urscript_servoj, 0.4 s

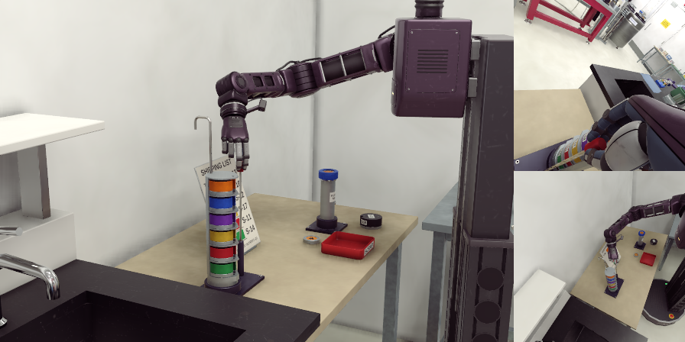R joints 69 16 -76 78 97 -68 -51, 481 78 294, 0 0 -100, -26 97 0, 7, tips 13 30 104, 20 48 104, 5 51 105, -8 34 50, -16 30 51. Torso joints 839. Base. Camera 229 1638 678, 13 -96 -24, -99 -14 0
servoj([1.2091, 0.2840, -1.3295, 1.3618, 1.6887, -1.1842, -0.8904])
rq_move(232)
set_thumb([0.013, 0.030, 0.104])
set_index([0.020, 0.048, 0.104])
set_middle([0.005, 0.051, 0.105])
set_ring([-0.008, 0.034, 0.050])
set_little([-0.016, 0.030, 0.051])
set_torso([0.839])
set_base([0.000, 0.000, 0.0000])

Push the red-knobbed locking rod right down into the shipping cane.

servoj([1.2958, 0.2952, -1.3199, 1.4054, 1.7422, -1.2259, -0.8268])
rq_move(255)
set_thumb([0.015, 0.048, 0.096])
set_index([0.018, 0.041, 0.101])
set_middle([0.005, 0.041, 0.100])
set_little([-0.015, 0.030, 0.051])
set_base([0.000, 0.000, 0.0001])
